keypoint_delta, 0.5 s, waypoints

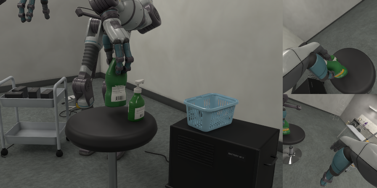R -433 92 1422, 0 100 0, -31 0 -95, 119, tips 21 -14 152, 30 130 154, 6 130 155. L -86 245 1128, 0 100 0, -57 1 82, 37, tips 21 -29 153, 31 -86 155, 6 -85 154. Camera 1045, 0 29 96, 100 0 0

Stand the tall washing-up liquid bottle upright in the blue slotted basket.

R501499501499501500499501500 L641515624519499495483500510t503479495i499517496m500505498
